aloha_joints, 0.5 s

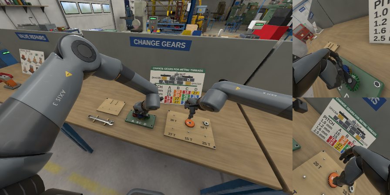R joints 68 82 -71 114 -119 56 -121, 546 -202 138, 0 0 -100, 100 0 0, 60, tips 17 8 124, 27 85 124, 6 84 125, -13 40 66. L joints 112 28 -128 86 -91 65 -47, 563 94 60, 3 -1 -100, -56 -83 -1, 0, tips 16 -35 108, 25 -57 109, 6 -44 64, -13 -42 57. Torso joints 691. Base. Head 7 42. Camera 135 8 602, 74 9 -67, 12 -99 0
[1.947, 0.491, -2.238, 1.496, -1.591, 1.132, -0.813, 0.00, 0.016, -0.035, 0.108, 0.025, -0.057, 0.109, 0.006, -0.044, 0.064, -0.013, -0.042, 0.057, 1.181, 1.435, -1.245, 1.991, -2.081, 0.981, -2.116, 0.62, 0.017, 0.008, 0.124, 0.027, 0.085, 0.124, 0.006, 0.084, 0.125, -0.013, 0.040, 0.066, 0.691, 0.000, 0.000, 0.000, 0.122, 0.734]

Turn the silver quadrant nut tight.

[1.969, 0.598, -2.247, 1.663, -1.832, 0.962, -0.954, 0.00, 0.020, -0.053, 0.097, 0.024, -0.042, 0.099, 0.006, -0.044, 0.063, -0.013, -0.041, 0.058, 1.183, 1.432, -1.245, 1.994, -2.084, 0.987, -2.111, 0.62, 0.017, 0.008, 0.124, 0.027, 0.085, 0.124, 0.006, 0.084, 0.125, -0.013, 0.041, 0.066, 0.691, 0.000, 0.000, 0.000, 0.124, 0.734]
